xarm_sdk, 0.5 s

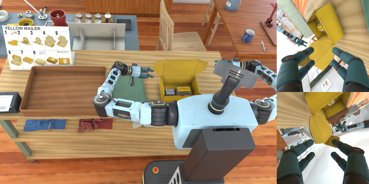R 533 -223 210, 25 94 -21, -85 32 41, 42, tips 19 -29 131, 19 29 131, -19 29 131, -19 -29 131. L 501 214 169, 16 -90 -40, 53 42 -74, 42, tips 19 29 131, 19 -29 131, -19 -29 131, -19 29 131. Base. Camera -476 421 1275, 60 -9 -79, -7 -100 7
right.set_servo_cartesian([533.3, -222.9, 210.3, 117.3, 62.2, -170.4])
right.set_gripper_position(318)
right.move_thumb(18.7, -29.0, 130.8)
right.move_index(18.6, 29.1, 130.8)
right.move_middle(-18.6, 28.7, 130.8)
right.move_ring(-18.6, -29.0, 131.1)
left.set_servo_cartesian([500.6, 214.2, 169.5, -118.6, 32.9, 173.6])
left.set_gripper_position(319)
left.move_thumb(18.6, 28.9, 130.6)
left.move_index(18.6, -29.1, 130.9)
left.move_middle(-18.6, -29.0, 130.9)
left.move_ring(-18.6, 28.9, 130.8)
base.move(0.0, 0.0, 0.0)

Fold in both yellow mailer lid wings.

right.set_servo_cartesian([605.8, -230.7, 168.7, 176.2, 80.0, -133.7])
right.move_index(18.6, 29.3, 130.5)
right.move_middle(-18.6, 29.3, 130.5)
right.move_ring(-18.6, -28.6, 130.6)
left.set_servo_cartesian([594.4, 229.3, 170.4, -148.4, 76.1, 156.5])
left.set_gripper_position(317)
left.move_index(18.6, -28.6, 130.8)
left.move_ring(-18.6, 28.8, 130.8)
base.move(-0.1, 0.0, 0.0)
